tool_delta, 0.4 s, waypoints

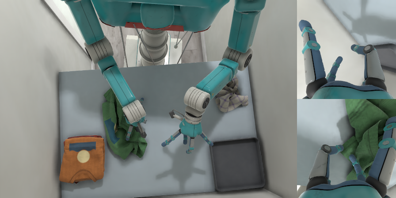R -61 1102 53, -4 100 -7, -94 -1 34, 25, tips 0 -19 123, 96 0 108, 0 19 123, -95 0 110. L 148 946 -60, -8 62 -78, -9 78 62, 34, tips 0 24 123, 92 0 112, 0 -24 123, -96 0 109. Base. Camera 1932, 0 99 13, 100 0 0

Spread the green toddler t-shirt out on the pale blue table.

R500502512500500500499t500499500i500500500m500501500r498500499 L500500500500500500501t500500500i504500496m500500500r500500500
